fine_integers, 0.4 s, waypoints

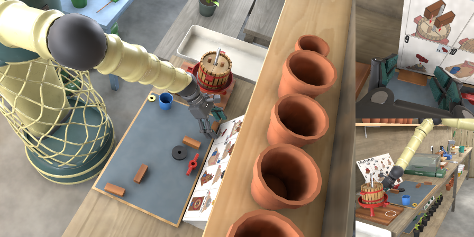R 859 126 49, 67 6 -74, 9 -100 0, 86. Base. Camera 962 -488 1010, -22 49 -84, 86 51 8
85854,12552,4891,-28937,-1298,-11198,8610,0,0,0

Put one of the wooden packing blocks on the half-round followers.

85873,12530,4865,-28936,-1300,-11196,5731,7,1,-1
